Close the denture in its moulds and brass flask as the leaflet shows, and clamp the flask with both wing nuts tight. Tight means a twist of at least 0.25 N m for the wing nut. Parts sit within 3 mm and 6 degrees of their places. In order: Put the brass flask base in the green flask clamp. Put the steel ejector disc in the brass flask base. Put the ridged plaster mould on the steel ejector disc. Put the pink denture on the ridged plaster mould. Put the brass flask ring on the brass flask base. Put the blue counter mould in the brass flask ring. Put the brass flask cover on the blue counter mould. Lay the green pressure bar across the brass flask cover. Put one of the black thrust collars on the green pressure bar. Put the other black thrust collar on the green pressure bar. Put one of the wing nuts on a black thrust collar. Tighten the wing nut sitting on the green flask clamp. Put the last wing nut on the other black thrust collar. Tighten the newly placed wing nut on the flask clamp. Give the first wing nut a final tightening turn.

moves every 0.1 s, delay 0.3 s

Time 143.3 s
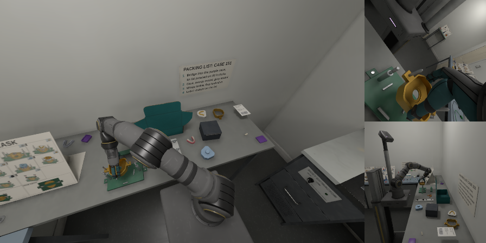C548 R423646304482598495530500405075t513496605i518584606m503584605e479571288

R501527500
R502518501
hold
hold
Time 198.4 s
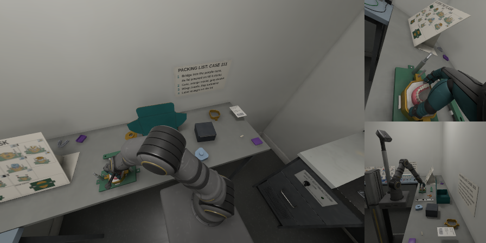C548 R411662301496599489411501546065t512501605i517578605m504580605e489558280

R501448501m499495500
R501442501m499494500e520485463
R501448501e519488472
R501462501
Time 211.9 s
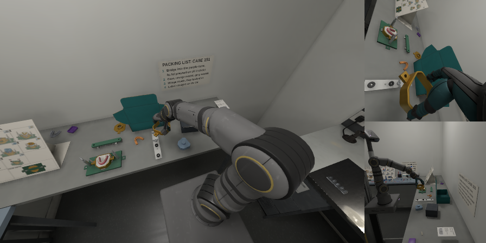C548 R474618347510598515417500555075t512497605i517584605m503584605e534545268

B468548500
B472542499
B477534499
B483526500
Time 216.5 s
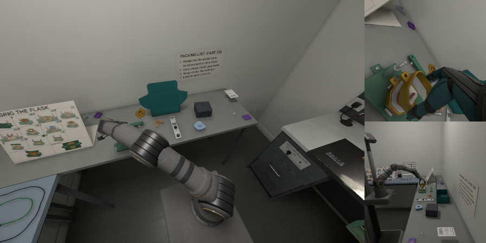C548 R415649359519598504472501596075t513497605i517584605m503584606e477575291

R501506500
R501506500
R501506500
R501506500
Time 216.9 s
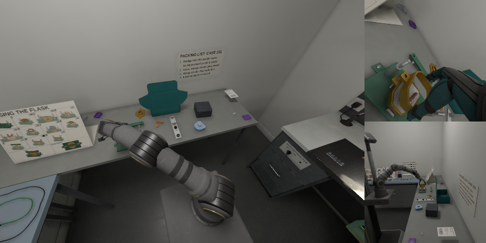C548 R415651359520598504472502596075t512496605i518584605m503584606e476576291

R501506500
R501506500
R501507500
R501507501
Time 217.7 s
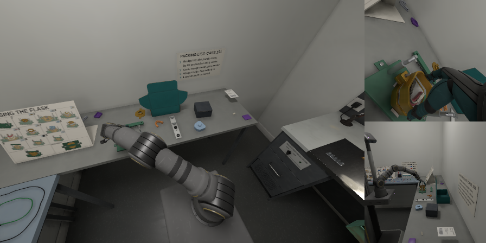C548 R415656359520598504472502596075t512496605i518584605m503584606e475578291

hold
Rt501529500
hold
hold
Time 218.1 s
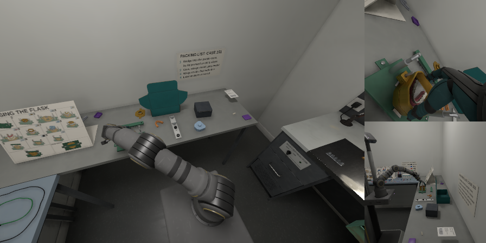C548 R415658359520598504472502596075t512496605i518584605m503584606e475579291

R501500500t500515501i500490502m500495500
Rt499500500i500499500m500500501
Rt500499500i500501500m500501500
Rt500499500i500501500m500502500
Rt500499500i500501500m500502500
Rt500498500i500501500m500502500
Ri500502500
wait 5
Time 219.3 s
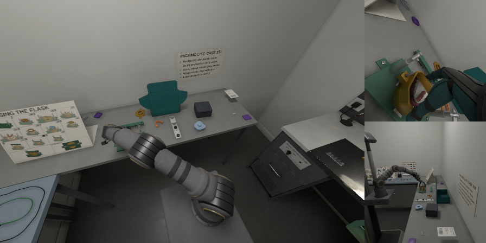C548 R415659359520598504472502596080t512492604i518589604m503588606e475579291

hold
hold
hold
hold
Ri500501500
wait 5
R501494501t500499500
R501485501t501498499m500501499
R501477501m500502499
R500474500
R501478500
hold
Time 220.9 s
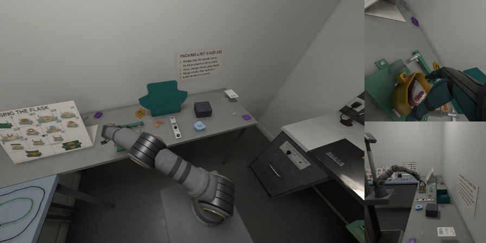C548 R415655359520598504472502596080t512490603i518589604m503588605e476578291

R501493501
hold
hold
hold
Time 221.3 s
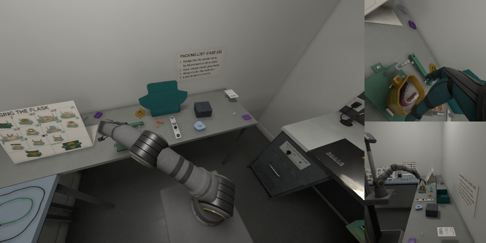C548 R415650359520598504472502596080t513490603i518589604m503589605e477575291

R504488501500501500500t500504502i500495501m500497500
R511478503500502501500t500510502i500489501m500491500
R532477509500504502500t500512501i500486501m500488500
R554485515500507503500t500510500i500488500m500488500
R572493520500509503500t500508500i500489500m500488500
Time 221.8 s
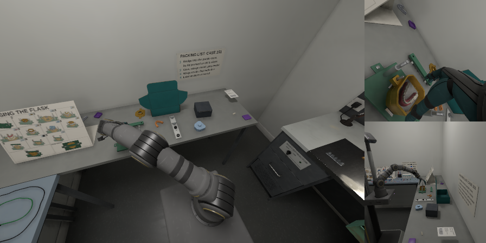C548 R416648359520598504473502596080t513492604i518586605m503588605e478574290

R581497521500510504500i500491500m500488500
R584499522500510504500t500502498i500496500m500495500
R584500522499511504500t500507499i500497500m500495500
R584500522499511504500t500502500i500496500m500498500
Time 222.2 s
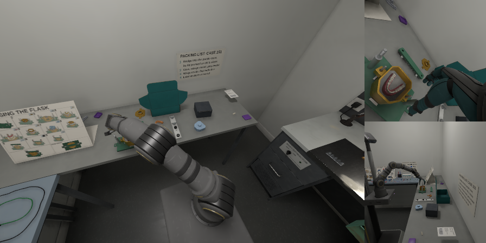C548 R432644363517599503479500598053t513505606i518570606m503573605e487563289

R584500522499511504500t500511499i500490498m500494499
R584499522500511504500t500503500i500500499m500499500
R584499522500511503500t500508500i500498500m500497500
R584499522500511503500t500499500i500505501m500501500
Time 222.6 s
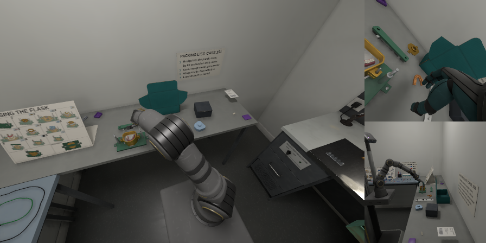C548 R458644370512599501491500600044t513509605i518565606m503567605e497556288

R584500522500510504500m500501500
R584500522500510504500
R584500522500510504500
R583500522500511504500
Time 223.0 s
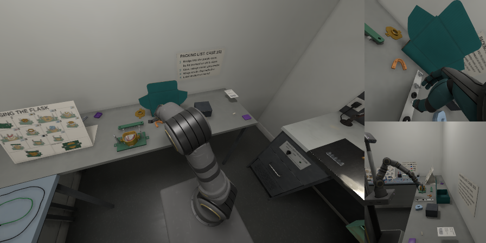C548 R485643377508600500503500600036t513515604i518564605m503564605e506552290

R582501522501511504500
R577507521501510504500
R568516518501508503500
R548525513500506502500
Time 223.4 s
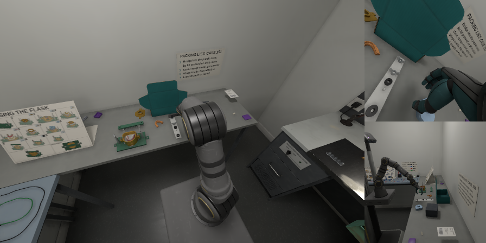C548 R511644384503600499514500599040t513513604i518565605m503565605e516551295

R527530507
R510524502
hold
hold
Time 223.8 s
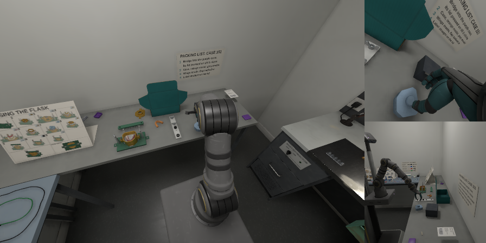C548 R531649389500600499523501597040t513513604i518565605m503565605e522554302

hold
hold
hold
hold
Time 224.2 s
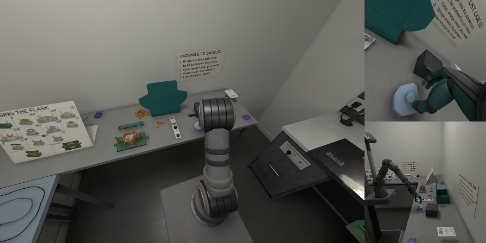C548 R532654389500600500524501597040t513513604i518565605m503565605e522555304

R500500501
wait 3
R499508500
R499517500
R499524499
R500526500501500500500
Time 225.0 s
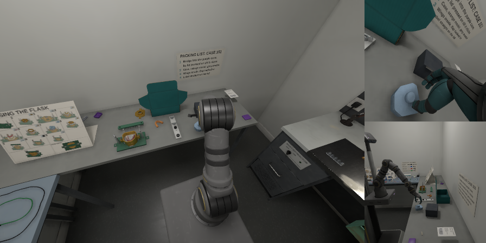C548 R532654389500600500524500597040t513513604i518565605m503565605e522556304

R500523500
R501519500
R500513500
hold
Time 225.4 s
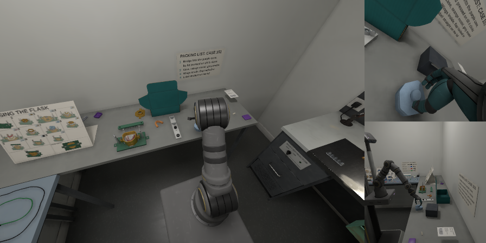C548 R532662389500600500524500597040t513513604i518565605m503565605e520559309

hold
hold
Rt500503500i500497500m500498500
Rt500505500i500495500m500495500
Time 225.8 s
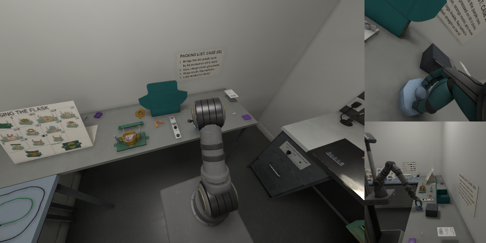C548 R532665389500600501524500597040t513513604i518565605m503565605e519561310

hold
Rt500505500i500495500m500495500
Rt500505500i500495500m500496500
Ri500495500m500496500
Rt500504500i500494500m500496500
Rt500505500i500494500m500496500
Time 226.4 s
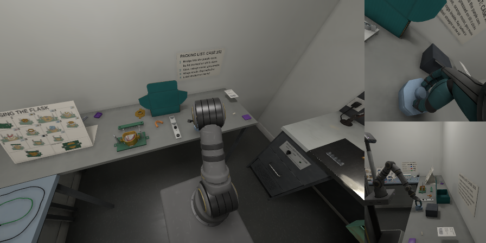C548 R532665389500600501524500597032t513516604i518561605m503560605e519561310

Rt500505500i500494500m500496500
Rt500505500i500493499m500495500
Rt500501500i500494499m500495500
Rt500502499i500497499m501500500
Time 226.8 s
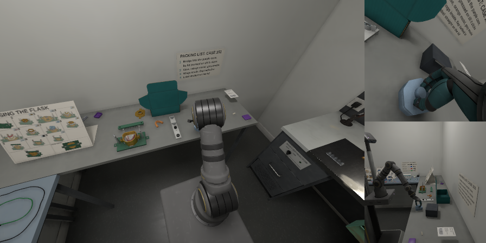C548 R532664389500600501524499597023t513519605i518556606m503555605e519561310

Rt501510498i499492498m500499499
Rt502519495i499488496m500496498
Rt502524492i499484494m500493497
hold
Ri499483494
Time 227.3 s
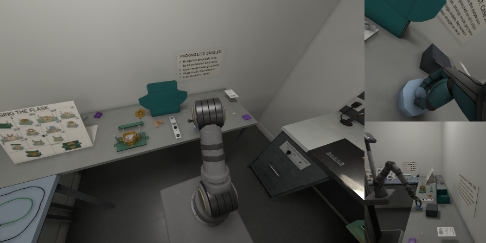C548 R532665389500600501524499597019t513521605i518554606m503552605e519561310

hold
R500499500
R500488500
R499473500
R495453500500498500500
R488438500500496500500
R476432501500493500500
R463432501501489499500
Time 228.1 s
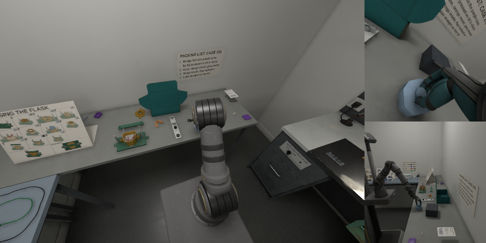C548 R532660389500600501524500597018t512522604i518553606m503552605e520557306

R449440501501486499500
R438450501501482499500
R430461501501480499500
R425470501501478499500
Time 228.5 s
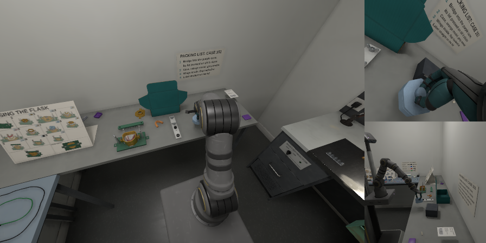C548 R524640389500600501516499599018t512522604i518553606m503552605e522550295

R422475500501477500500
R421479497501477500500
R421481494501476500500
R421483489502476500500
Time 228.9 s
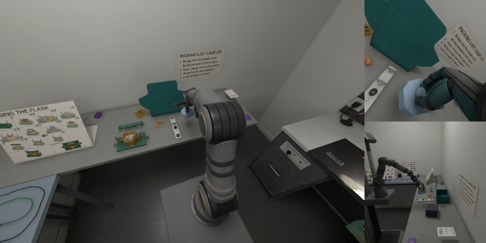C548 R502627390501600503494497600018t512522604i518553606m503552605e521549293

R421486484502476500500
R422488479502476500500
R424490475502476500500
R425492470501476500500
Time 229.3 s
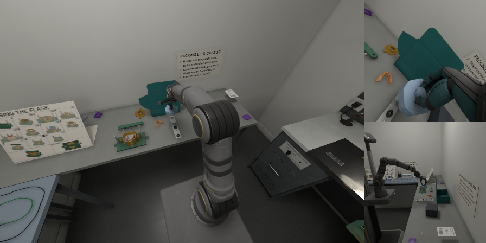C548 R476621388501600504468496595018t512522604i518553606m503552605e517551294

R427495466501476500500
R429498462501477500500
R431504460502477501500
R434512459502478501500
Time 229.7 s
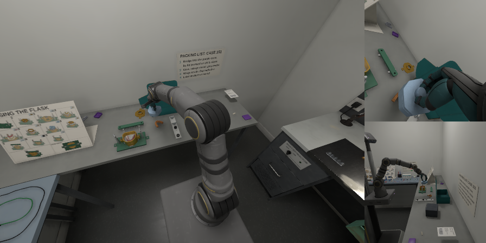C548 R452618380500600506444495583018t512522604i518553606m503552605e512553296

R439527462502480501500
R447541467501482500500
R461555476501487500500
R474561484500491500500
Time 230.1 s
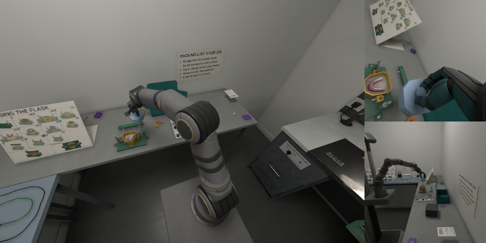C548 R429620368499600508425494566018t512522604i518553606m503552605e506555298

R487556491500495501500
R495545496
R500528499
hold
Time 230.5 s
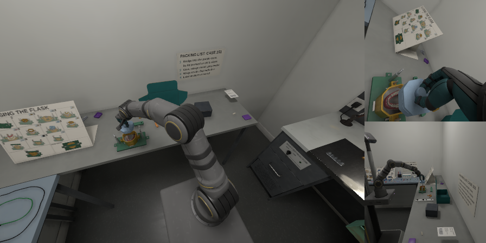C548 R416637360498600508416494554018t512522604i518553606m503552605e499562302

hold
hold
hold
hold
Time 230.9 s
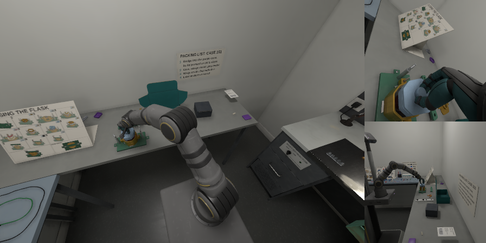C548 R415646359497600508416493553018t512522604i518553606m503552605e497564304

hold
hold
Rt503522493m501493497
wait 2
R501500501
R501501501499499501500
R501503501
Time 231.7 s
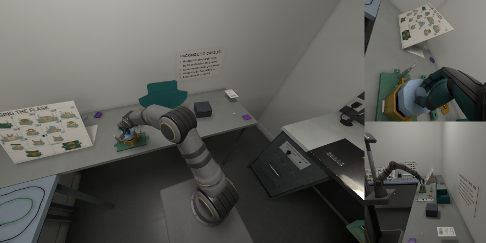C548 R415646359497600508416493553018t513522604i518553606m504552605e497564304

R501504501
R502504501
R502503500
R502502499
R501501498499500500500
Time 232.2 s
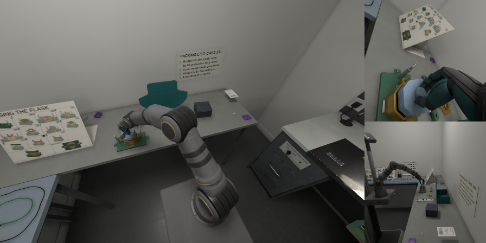C548 R415648359496600507415493553018t513522604i518553606m504552605e497565305

R501501499498500500500
R501502500497500500500
R501502501497500500500
R501503501497499499500
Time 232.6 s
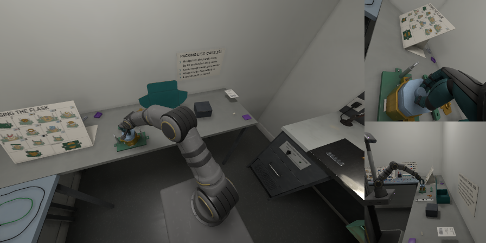C548 R416649359496600507415493553018t513522604i518553606m504552605e498565305

R501502502497500499500
R500502502496500499500
R500502502496500499500
R500503503496500499500
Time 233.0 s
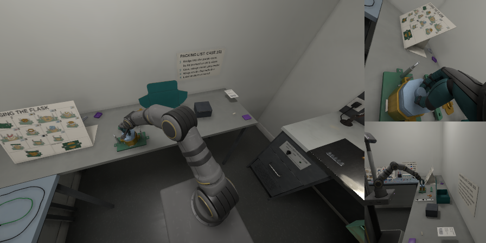C548 R416650359497600504415495552018t513522604i518553606m504552605e498567307

R501504503
R501505502
R501506501
R501506500
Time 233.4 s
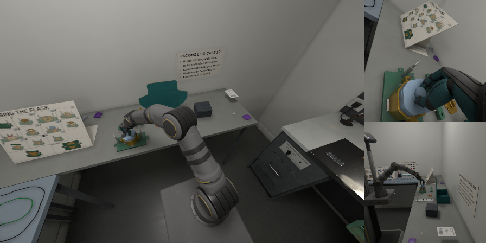C548 R415651359498600500415498553018t513522604i518553606m504552605e498569309

R501506500
R501506500
R501506500
R501506500
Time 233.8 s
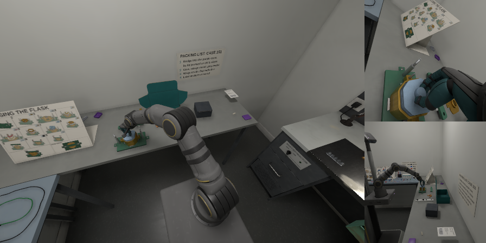C548 R415653360498600499415499553018t513522604i518553606m504552605e497570310

R501505500
hold
hold
hold
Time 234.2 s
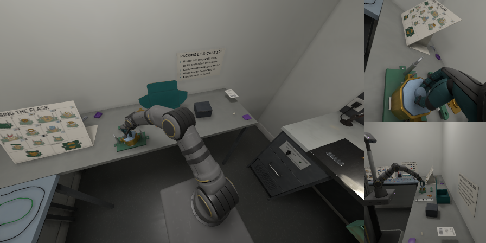C548 R415655360498600499415499553018t513522604i518553606m504552605e497570310

hold
Rt502517495i499487496m500495498
Rt501506499i500496499m500498499
Rt500499500i500501500m500501500
Rt500499500i500501500m500501500
Rt500498500i500502500m500502500
Rt500498500i500502500m500502500
Rt500495500i500507500m500507500
Rt500491500i499511499m500509500
Ri499510499
Rt500493500i499505499
